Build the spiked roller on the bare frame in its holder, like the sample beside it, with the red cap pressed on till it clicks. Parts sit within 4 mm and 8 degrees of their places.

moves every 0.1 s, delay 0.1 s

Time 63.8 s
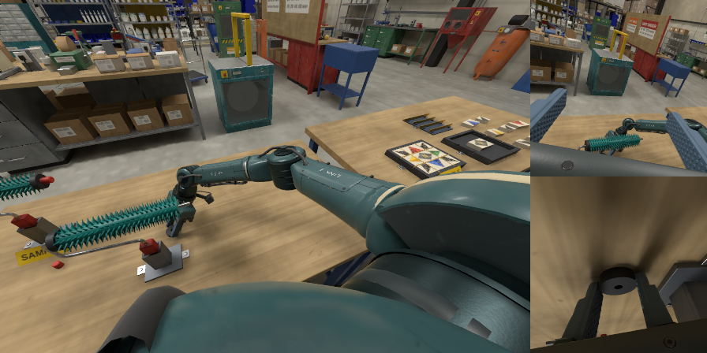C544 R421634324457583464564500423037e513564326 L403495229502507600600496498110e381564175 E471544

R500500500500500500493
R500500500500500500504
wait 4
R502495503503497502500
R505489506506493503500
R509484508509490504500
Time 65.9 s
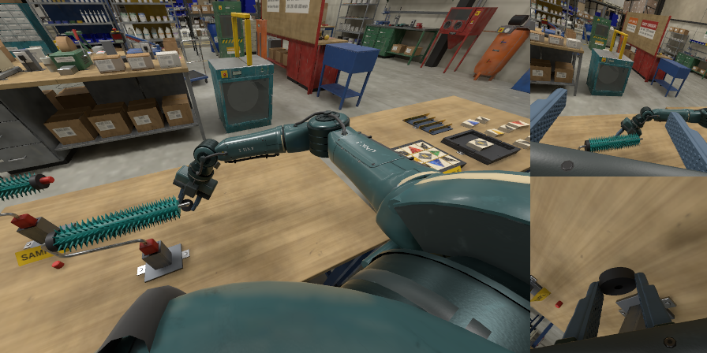C544 R437614337451586487587548491036e536548338 L403495229502507600600496498110e381564175 E471544

R512492507512487505500
R511492507512487505500
R511492506512487505500
R511492504512487505500
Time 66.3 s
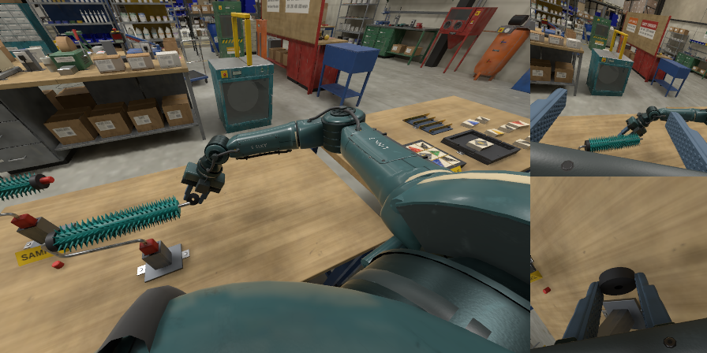C544 R442611340446584492582554517036e544547339 L403495229502507600600496498110e381564175 E471544

R511491503512487504500
R510491502513487505500
R509491500512487505500e517493500
R509491498512487505500
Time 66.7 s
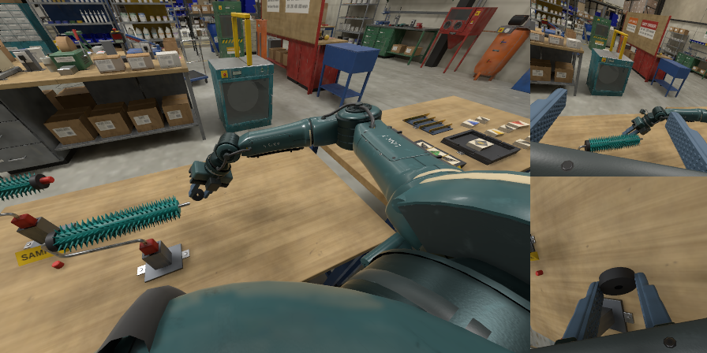C544 R446607341441581497572554542036e552544339 L403495229502507600600496498110e381564175 E471544

R508491498512486505500
R508491496512486505500
R508490495512487505500
R507490493512487505500
